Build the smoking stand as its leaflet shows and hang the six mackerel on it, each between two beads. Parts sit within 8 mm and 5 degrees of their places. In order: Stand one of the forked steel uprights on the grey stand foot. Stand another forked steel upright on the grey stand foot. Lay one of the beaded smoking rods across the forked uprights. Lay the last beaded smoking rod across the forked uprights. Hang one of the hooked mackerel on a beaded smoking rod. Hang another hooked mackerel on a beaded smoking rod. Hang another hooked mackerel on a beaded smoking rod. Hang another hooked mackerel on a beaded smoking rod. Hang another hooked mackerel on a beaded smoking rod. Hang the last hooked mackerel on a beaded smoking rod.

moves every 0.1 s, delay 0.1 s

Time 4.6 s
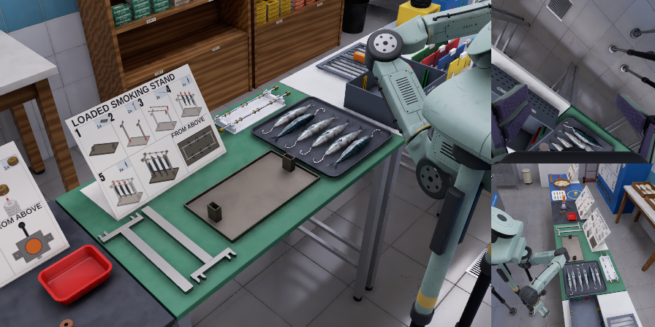C538 R670686573494600507492507401120e588646555

hold
B500502504
B500508514
B500516527
B500524540
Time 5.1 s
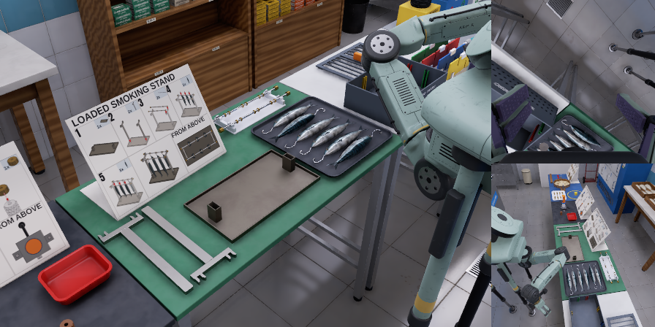C538 R665686573493600507495506400120e585646554

B499530551
B499534558
B499537563
B498539566
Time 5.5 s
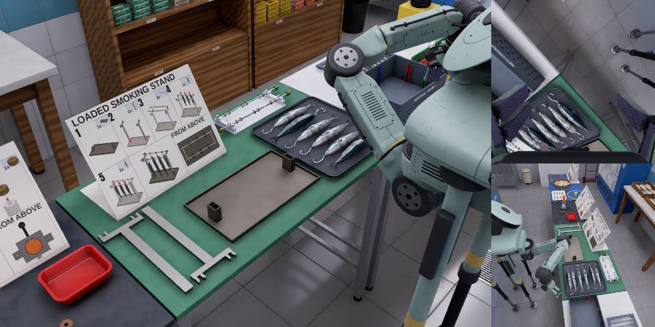C538 R637686568493600506508506401120e558646536

B498537564
B498535561
B499532556
B500526545
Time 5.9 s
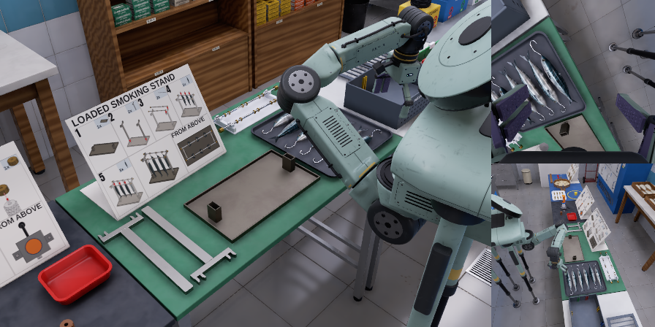C538 R594686551492600504529507405120e527646507

B500519533
B500512520
B500505509
hold
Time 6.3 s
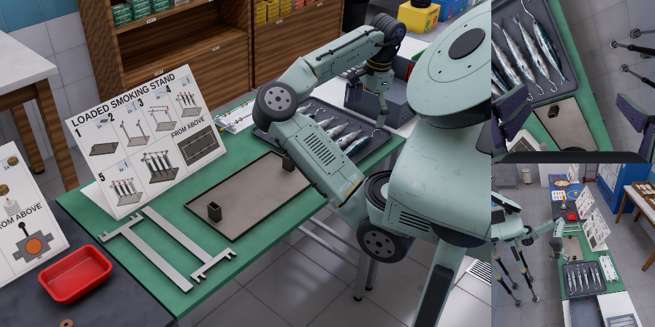C538 R577685541492600504538507408120e512646488

hold
hold
hold
hold
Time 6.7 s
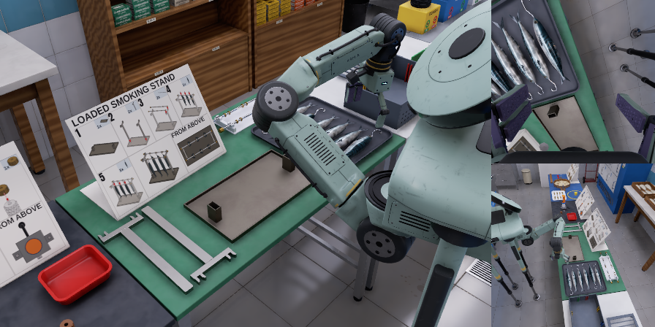C538 R578686542491600504538507408120e512646488

R500501501
R501501503501501499500
R501502506502502498500e499499498
R501503509504503498500e498499497
R502504512505504498500e497500497
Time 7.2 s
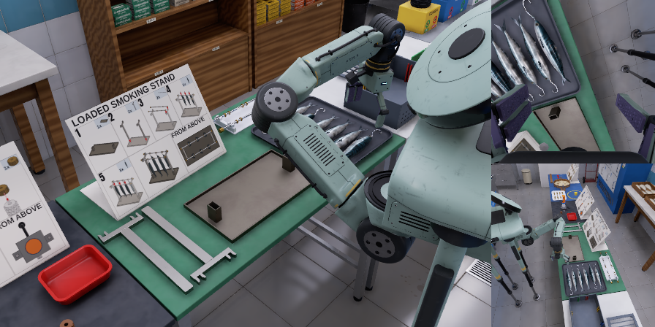C538 R578686543493600505536507407120e512646488

R502505514506505497500e497500497
R502505518507506496500e496500495
R502505521509507496500e496500494
R502505524510509496500e495500494
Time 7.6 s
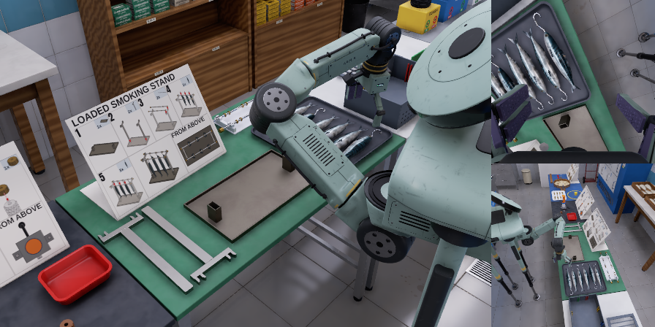C538 R579688548497599512531513406120e510646486

R501504526512510497500e494500493
R501503528513511497500e493500492
R500502529514512497500e493501491
R499500532516514498500e492501490
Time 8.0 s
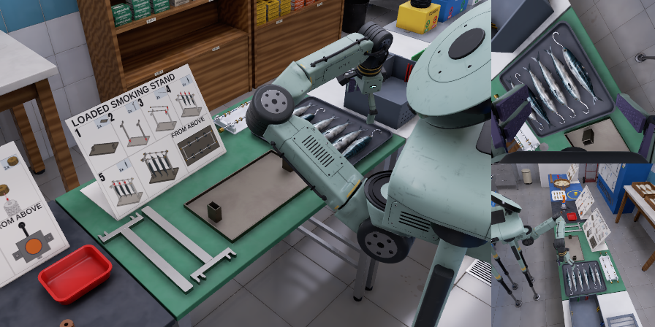C538 R579690560505595529517528406120e509646484

R498498533518515500500e492500490
R497496533520516501500e491500488
R497494532522517502500e491501487
R496491531523518503500e491501487
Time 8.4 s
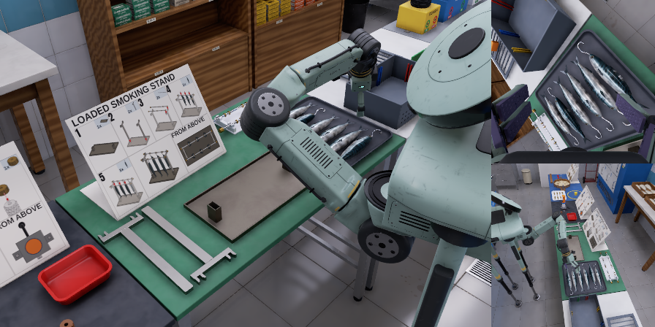C538 R579690575515585550496551414120e506646480

R496488529524519505500e491500486
R496486527525520508500e492500487
R496485523526521510500e492500486
R496483518528522511500e491500484
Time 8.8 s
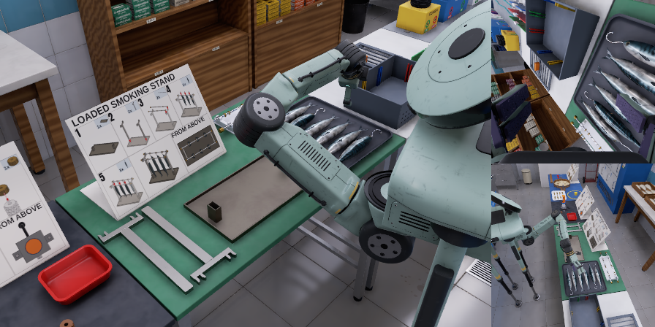C538 R577685587526566570470575441120e502647475

R496482512529521512500e491501483
R498481506530522513500e491501483
R497482500530521515500e492501483
R484481496531518516500e490500478
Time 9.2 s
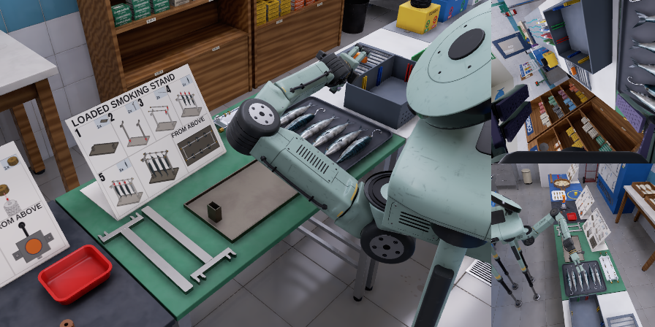C538 R576677593542539582443582490120e499647468

R470483489531515517500e489500471
R465488480529515518500e489500467
R467486477524514514500e489505470
R472480479516513506500e489510476
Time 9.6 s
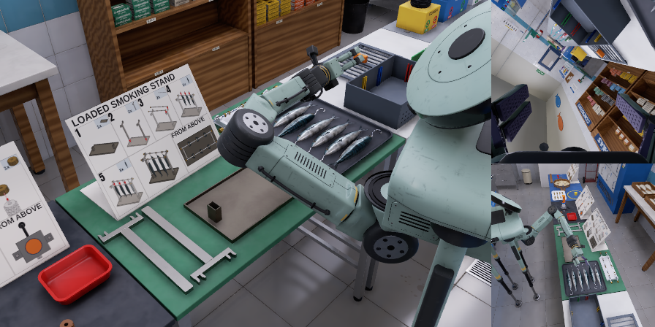C538 R567671590554517583429562534120e495646456

R471477481511512501500e489514480
R470483479507511502500e489516481
R468493477503510504500e489516481
R465503475499509506500e490516481
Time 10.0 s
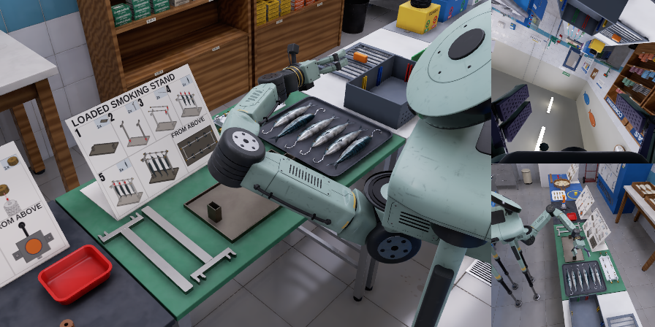C538 R553662578569504572433542562120e490651446

R460513473496508509500e491517480
R456521472493506511500e493516480
R451527472489503512500e494515479
R448532472486500512500e495514480
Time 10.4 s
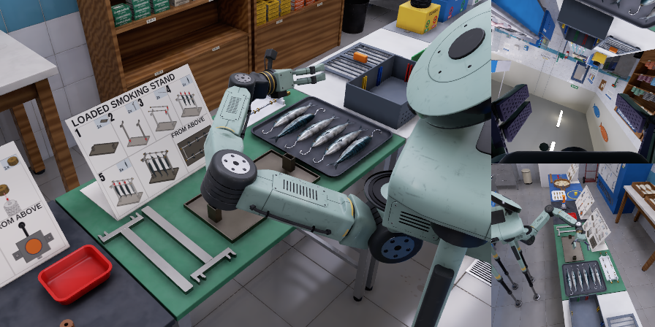C538 R536668566576517563436536568120e486658437

R443537470484497512500e495516480
R438539467481494513500e496516480
R434540465480491513500e498512481
R433538464479488512500e499511482
